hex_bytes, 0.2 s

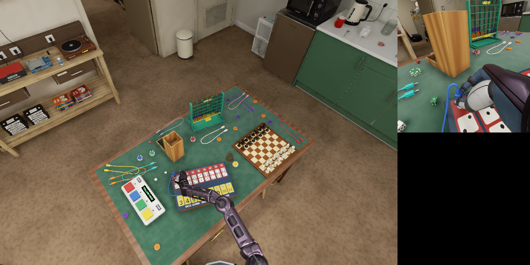R -155 1401 659, -64 70 32, 43 -2 90, 1, tips 14 30 105, 15 49 106, 6 38 54, -8 36 48, -19 35 44. Base. Camera 1472, 0 81 59, 100 0 0

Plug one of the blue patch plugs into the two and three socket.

7D27E782D81D7FC81FFFF80C82F7E080B7D37D98008067F48008008008048067F4800800800
